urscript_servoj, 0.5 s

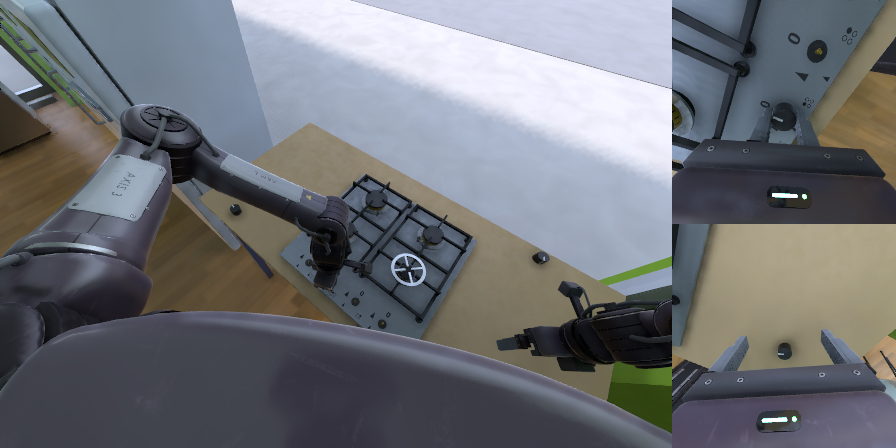R joints 89 111 -112 132 -72 -15 -78, 232 -402 960, 0 0 -100, 12 -99 0, 106. L joints 84 21 -119 111 -62 -16 -102, 329 61 887, 0 0 -100, -99 17 0, 32. Torso joints 838. Base. Head 10 58. Camera 121 10 1534, 52 9 -85, 17 -98 0
servoj([1.5510, 1.9327, -1.9628, 2.3091, -1.2532, -0.2668, -1.3591]) # right
rq_move(10) # right
servoj([1.4742, 0.3700, -2.0763, 1.9446, -1.0897, -0.2721, -1.7793]) # left
rq_move(181) # left
set_torso([0.838])
set_base([0.000, 0.000, 0.0000])
set_head([0.1738, 1.0140])

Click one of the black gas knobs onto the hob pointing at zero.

servoj([1.5531, 1.9229, -1.9614, 2.3013, -1.2565, -0.2615, -1.3556]) # right
servoj([1.4566, 0.3640, -2.0858, 1.9158, -1.0725, -0.2781, -1.8017]) # left
rq_move(204) # left
set_torso([0.837])
set_base([0.000, 0.000, 0.0004])
set_head([0.1754, 1.0135])
